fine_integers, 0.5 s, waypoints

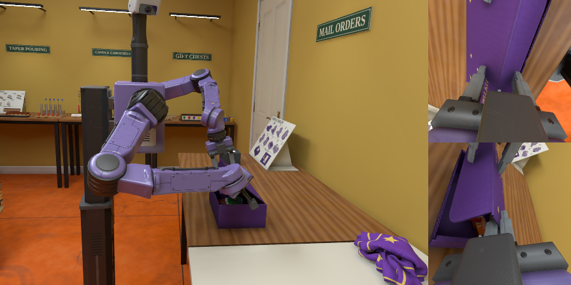R 383 -293 948, 46 80 -38, 65 -2 76, 8. L 358 -169 964, 27 -3 -96, -96 10 -27, 53. Base. Camera 3 -1314 1306, 25 95 -19, 97 -25 4
38297,-29273,94771,-13744,-21711,-17297,758,35842,-16867,96442,-19739,21887,-3042,5251,0,0,0

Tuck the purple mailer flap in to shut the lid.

36729,-29133,92589,-12083,-23248,-19888,1951,34211,-16636,93216,-18184,20184,-5769,5086,-5,0,0
